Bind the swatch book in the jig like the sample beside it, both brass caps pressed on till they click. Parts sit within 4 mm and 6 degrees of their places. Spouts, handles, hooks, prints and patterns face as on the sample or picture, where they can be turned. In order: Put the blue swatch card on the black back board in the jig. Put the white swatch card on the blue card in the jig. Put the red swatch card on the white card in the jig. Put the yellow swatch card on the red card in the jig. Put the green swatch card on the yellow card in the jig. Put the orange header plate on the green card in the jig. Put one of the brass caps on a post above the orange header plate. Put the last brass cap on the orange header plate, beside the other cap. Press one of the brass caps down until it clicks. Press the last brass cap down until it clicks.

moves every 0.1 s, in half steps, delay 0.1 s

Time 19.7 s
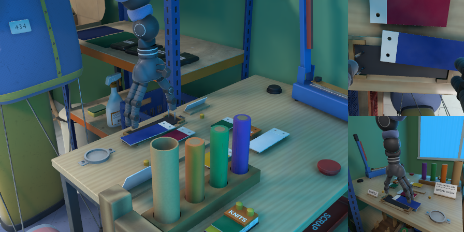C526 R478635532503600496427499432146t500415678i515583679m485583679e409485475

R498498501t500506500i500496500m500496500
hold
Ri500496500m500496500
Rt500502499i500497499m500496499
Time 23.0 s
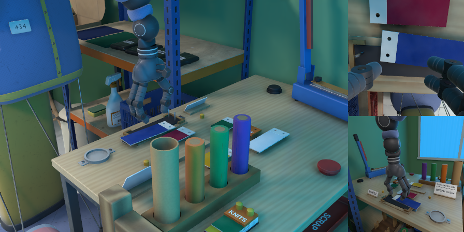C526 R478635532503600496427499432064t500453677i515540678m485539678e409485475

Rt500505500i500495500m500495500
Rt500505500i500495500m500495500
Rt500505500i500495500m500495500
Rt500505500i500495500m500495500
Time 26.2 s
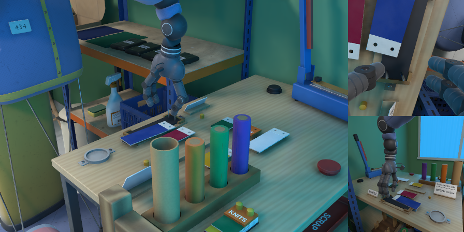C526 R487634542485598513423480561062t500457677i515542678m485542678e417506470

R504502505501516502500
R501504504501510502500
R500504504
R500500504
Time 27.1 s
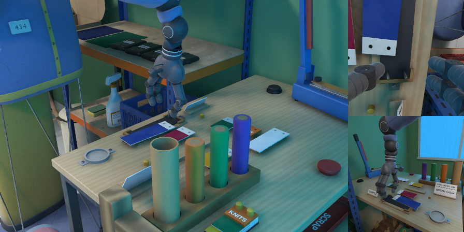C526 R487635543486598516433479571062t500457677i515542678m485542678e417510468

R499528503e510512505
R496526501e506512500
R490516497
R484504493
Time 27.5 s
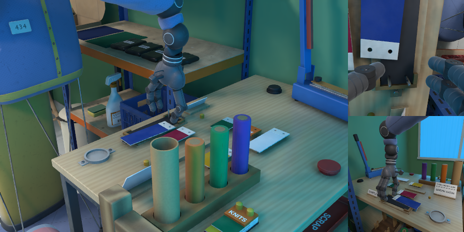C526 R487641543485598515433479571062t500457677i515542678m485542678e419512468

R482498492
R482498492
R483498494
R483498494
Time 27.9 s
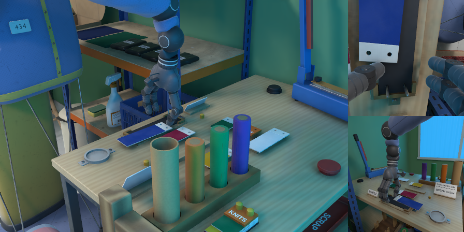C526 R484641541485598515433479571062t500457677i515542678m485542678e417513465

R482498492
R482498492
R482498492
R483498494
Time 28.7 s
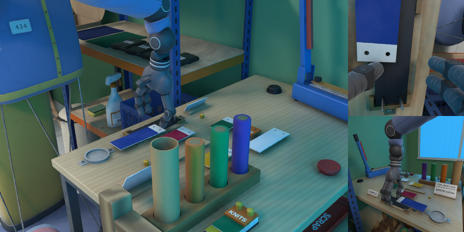C526 R478641538486598515432479570065t500455677i515542678m485542678e412513461

R484466481495504498500t500504499
R477480468492502497500t500501500e471476488
R464494447489502494500e456478474
R453502428487502490500e440486461
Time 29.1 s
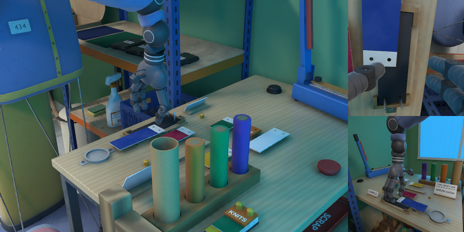C526 R475636533488598513432482572062t500457676i515542678m485542678e406508458

R446504418487502488500e429486455
R444506419487502490500e427490456
R455502434488502492500e441496465
R467500453491500493500e454494475
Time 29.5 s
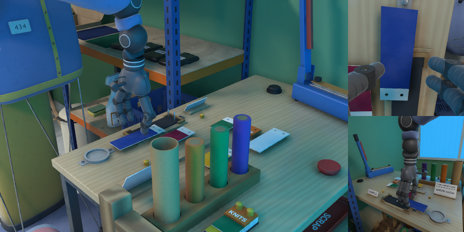C526 R464637516496600504433494574062t500457677i515542678m485542678e391505449

R481500473494500496500e473496487
R490500487e486502492
R497500497498500501500e496504495
R498498501
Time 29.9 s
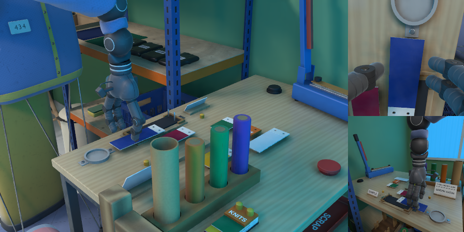C526 R459638508500600500433500574062t500457677i515542678m485542678e384503446

hold
hold
R499508503500502500500
R496520501499504498500
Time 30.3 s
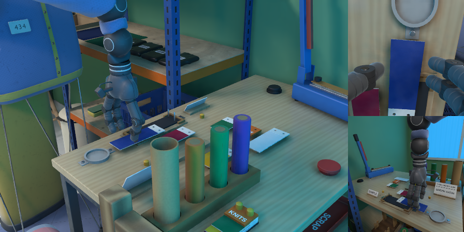C526 R459638508500600500433500574062t500457677i515542678m485542678e384503446

R496528501
R499526503
R501518502
R501510502
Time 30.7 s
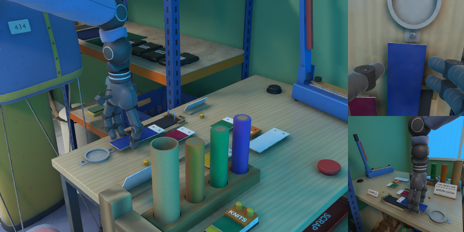C526 R459644507500600500434500575062t500457677i515542678m485542678e386507444

R500504504
hold
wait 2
Rt500505500i500495500m500495500
hold
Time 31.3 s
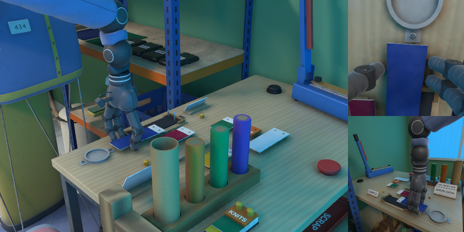C526 R459645508500600500434501575062t500457677i515542678m485542678e386509444

Rt500505500i500495500m500495500
Rt500505500i500495500m500495500
Rt500501500i500499500m500495500
Rt500503500i500498500m500498500
Rt500507498i500495499m500496499
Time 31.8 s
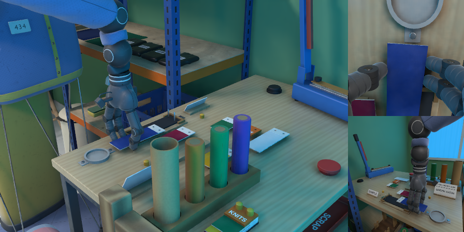C526 R459645508500600500434501575053t500461677i515537678m485537678e386509444

Rt500512497i500492498m500493498
R501488504
R502470506t500512497i500491498m500491498
R508454514
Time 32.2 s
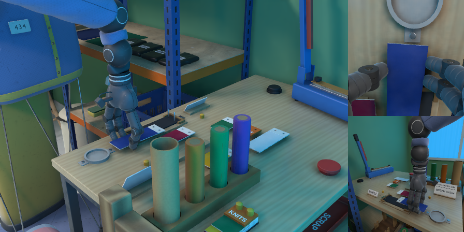C526 R459644508500600500434500575051t500463676i515537678m485536678e386508444

R518446529t500511498e511466523
R532454550499498503500
R546474568499496503500
R548494567501496502500
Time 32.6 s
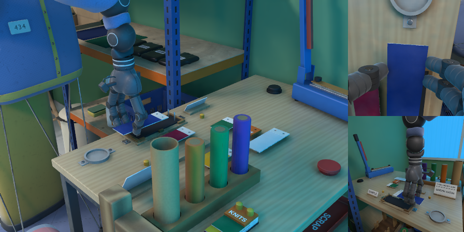C526 R463635513500600500434500575051t500463676i515537678m485536678e389502449

R538506554
R522510534500498500500e533508519
R507510519e516504509
R501506508
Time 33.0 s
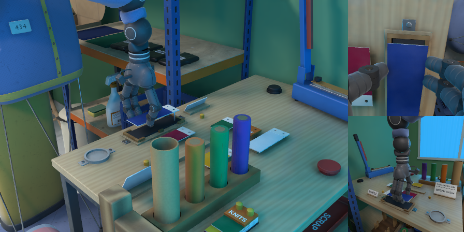C526 R471635524499600500432499573051t500463676i515537678m485536678e401502457

hold
hold
hold
R501500504501500497500
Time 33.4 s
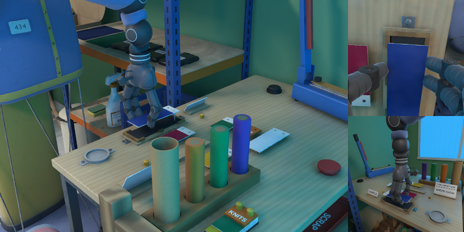C526 R471637525499600500432500573051t500463676i515537678m485536678e402503457

R501504504502500495500
R499508503502498495500
R499508503
R501508502
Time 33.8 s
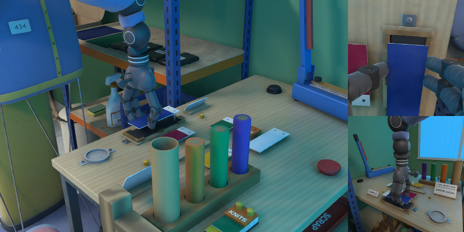C526 R471638525502600501431500573051t500463676i515537678m485536678e400504455

R501508504
R500508504
R499508503
R499508503
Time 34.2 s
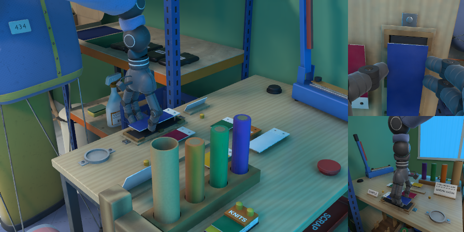C526 R471640525502600501431500573051t500463676i515537678m485536678e401506455

R501508502
R501508502
R499508503
R499508503
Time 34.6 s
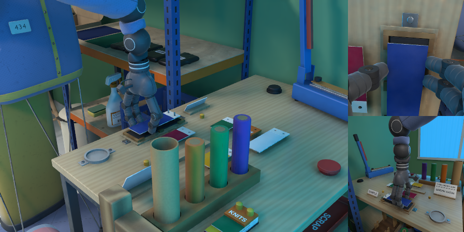C526 R471643525502600501431500573051t500463676i515537678m485536678e402508455

R499508503
R499506503
hold
hold
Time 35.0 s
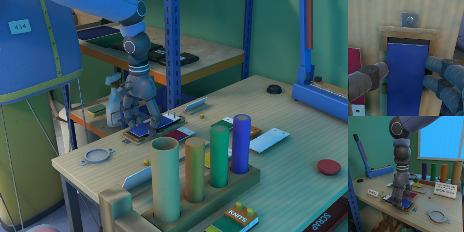C526 R471644525502600501431500573051t500463676i515536678m485536678e402509454

hold
Rt500506499i500496499m500496499
Rt500501500i500500501m500499500
Rt500499500i500502500m500502500
Rt500497500i500503500m500503500
Rt500496500i500504500m500504500
Ri500504500
R501498504i500504500
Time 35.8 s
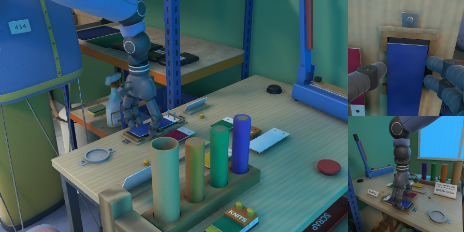C526 R471644525502600501431500573057t500459677i515539678m485539678e402509454

hold
R501490502i500503500
R503472501
R514456499i500500501m500501500e492472507
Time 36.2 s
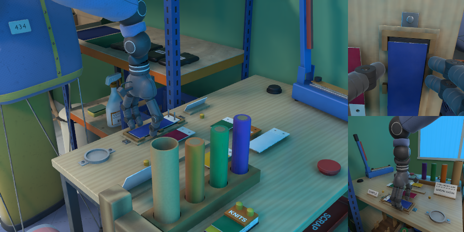C526 R471644525502600501431500573061t500458677i515542678m485541678e402509455

R534448493t500499500i500499500
R559458486
R582476479i500499500
R593490474498502501500
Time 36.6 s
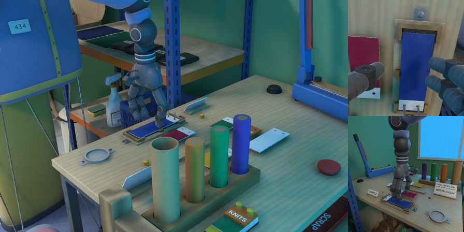C526 R478635523502600501431501572062t500457677i515542678m485541678e402503457

R597496473e546508536
R597498475e550508540
R597498475e553516542
R599498472497500499500e554518543
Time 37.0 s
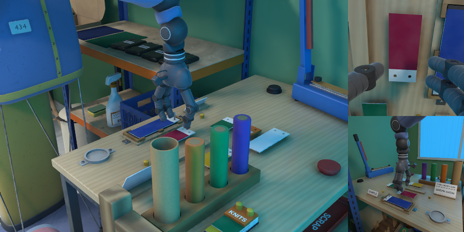C526 R499634517501600501432500573062t500457677i515542678m485541678e412504465

R598498470e555520547
R599498472e556522551
R597498473
R599496474497500499500
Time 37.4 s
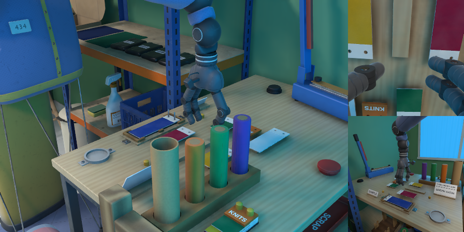C526 R520634510500600501432500573062t500457677i515542678m485541678e423508475

R599498472
R597500475
R593500474
R577506478
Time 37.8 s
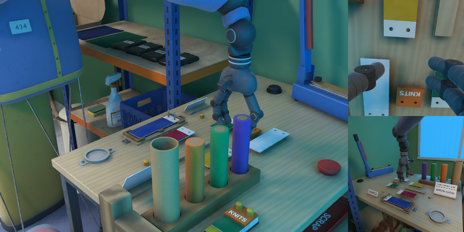C526 R542634504499600501432499573062t500457677i515542678m485541678e436514489

R552518486
R529520493
R512516497
R502508499
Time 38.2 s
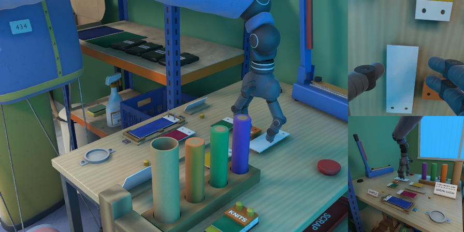C526 R554637501500600500432499573062t500457677i515542678m485541678e445523501

hold
hold
hold
hold
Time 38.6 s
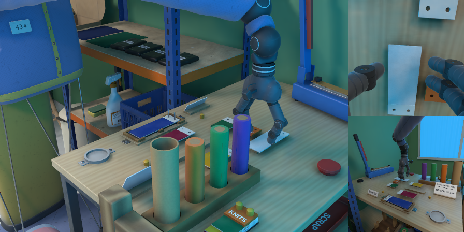C526 R555638500500600500432500573062t500457677i515542678m485541678e445524501

hold
R496498500
hold
hold
hold
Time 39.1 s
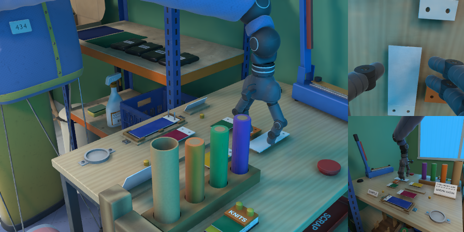C526 R555639500500600500432501573062t500457677i515542678m485541678e445523500

R500508500501502502500
R499520498
R499528498
R500526500
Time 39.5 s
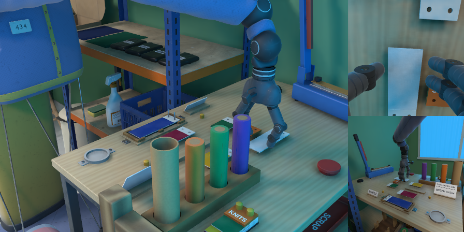C526 R555642500499600500432499574062t500457677i515542678m485541678e446526501

R498518501
R499510503e507530502
hold
hold
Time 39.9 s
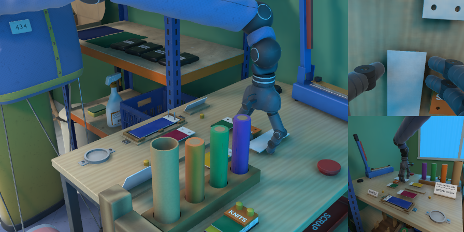C526 R555646500500600500432500574062t500457677i515542678m485541678e447529500

hold
R496498501
Rt500504500i500496500m500496500
Rt500505500i500495500m500495500
Rt500505500i500495500
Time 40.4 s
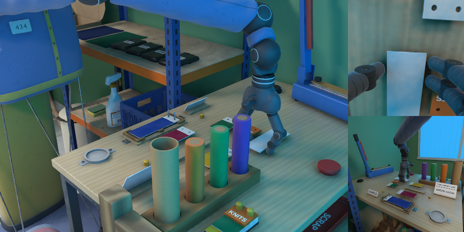C526 R555646499500600500432500574059t500458677i515540678m485540678e447530500

Rt500505500i500495500m500495500
Rt500501500i500495500m500495500
Rt500503499i500498499m500498499
Rt500507498i500496499m500496499
Rt500513497i500493498m500494498
R499494503m500493498
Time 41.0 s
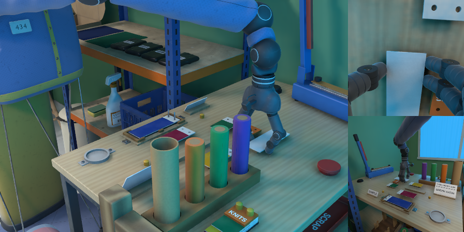C526 R555646499500600500432500574053t500461677i515536678m485537678e447530500

R497478503i500491499m500492499
R493460505m500491499
R478448509
R460446513i500491498
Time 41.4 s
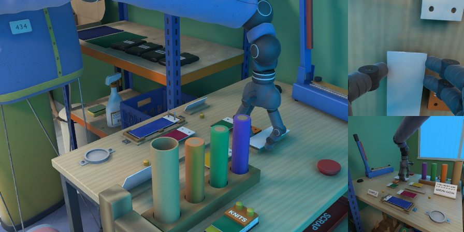C526 R555642500500600500432500574051t500463676i515536678m485537678e446527500

R435460521
R415480529
R405492533501498502500
R402496534
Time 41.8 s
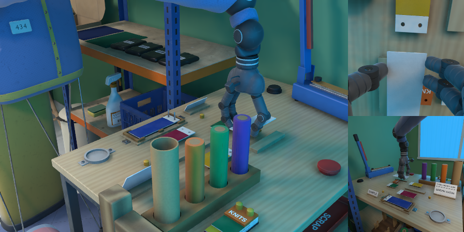C526 R542634504500600499432501574051t500463676i515536678m485536678e436517487

R402498536e449482441
R401500537e452484448
R401500537e451486451
R402500536
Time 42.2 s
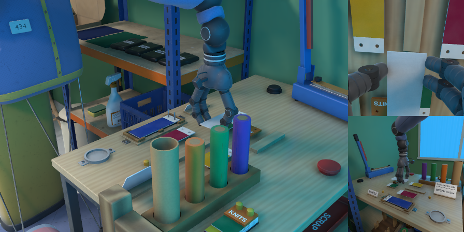C526 R521633511500600499432501573051t500463676i515536678m485536678e423511473

R402498536
R401500537
R402500536
R402500536e462496468
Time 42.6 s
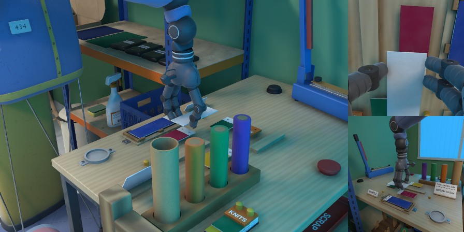C526 R500633518501600499432501573051t500463676i515536678m485536678e413509463

R404502535e463494472
R412502534
R433506526501500502500
R453512518
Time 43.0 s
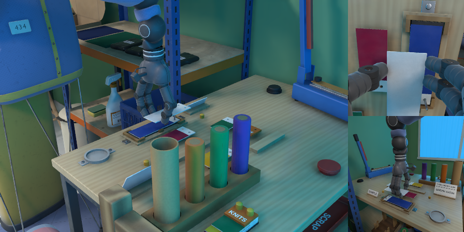C526 R479634525501600499432501573051t500463676i515536678m485536678e404507457

R474514510
R490510506
R498504505
hold
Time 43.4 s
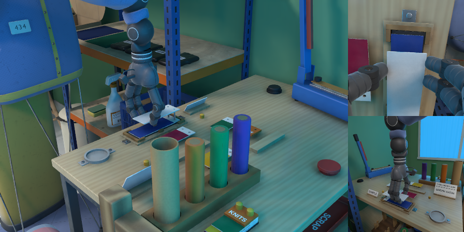C526 R473636527500600500432500573051t500463676i515536678m485536678e403509455

R499498503
hold
hold
R501504502502500499500
R501508502
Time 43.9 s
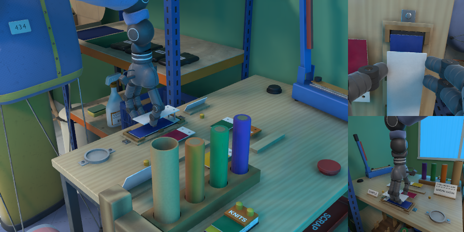C526 R473637527500600500432500573051t500463676i515536678m485536678e403509455

R500508500502500499500
R501508502
R499508503
R500508504
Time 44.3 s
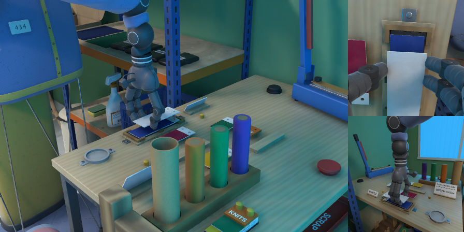C526 R473639527500600501432499573051t500463676i515536678m485536678e403511454

R501508504
R501508502
R499508503
R499508503
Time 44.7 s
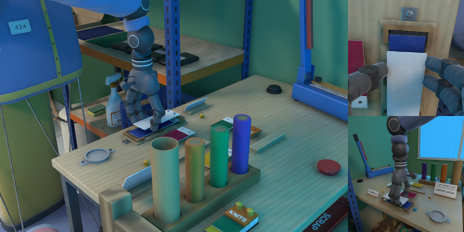C526 R473641527500600501432499573051t500463676i515536678m485536678e403513454

R499508503
R500508504e502502499
R500508504
R501508502
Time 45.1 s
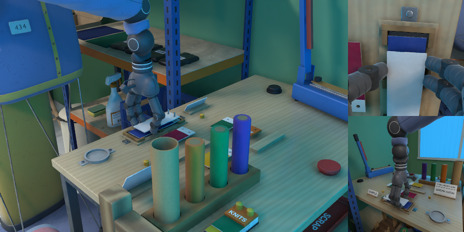C526 R473643527500600501432499573051t500463676i515536678m485536678e404514454

hold
hold
R499498503
hold
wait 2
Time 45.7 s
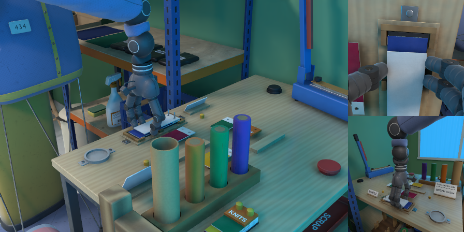C526 R473644527500600501432499573051t500463676i515536678m485536678e404514454

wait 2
Rt500506499i500495499m500495499
Rt500501500i500499500m500499500
Rt500499500i500501500m500501500
Rt500497500i500503500m500503500
Rt500497500i500504500m500504500
Rt500497500i500504500m500504500
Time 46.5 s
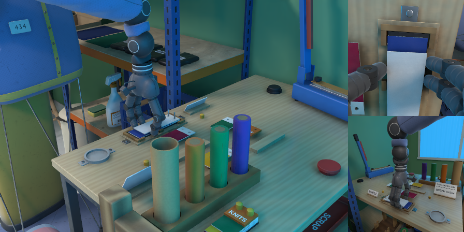C526 R473644527500600501432499573056t500460677i515538678m485538678e404514454

hold
Ri500503500
R501492502i500501500
R503476501
R510460498t500499500
